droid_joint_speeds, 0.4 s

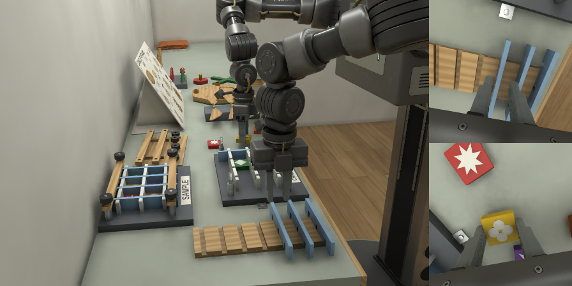R joints 97 20 -116 115 -66 -4 26, 446 -148 796, 0 0 -100, -40 -92 0, 43. L joints 109 43 -125 111 -65 6 -119, 485 330 851, 0 0 -100, -100 7 0, 24. Torso joints 665. Base. Camera 735 1076 1304, -14 -91 -39, -98 17 -4

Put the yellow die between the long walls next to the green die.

[0.16, -0.44, 0.19, -0.35, -0.09, 0.35, -0.12, 0.70, 0.00, 0.00, 0.00, -0.01, 0.00, 0.00, -0.01, 0.78, 0.000, 0.000, 0.000, 0.000]
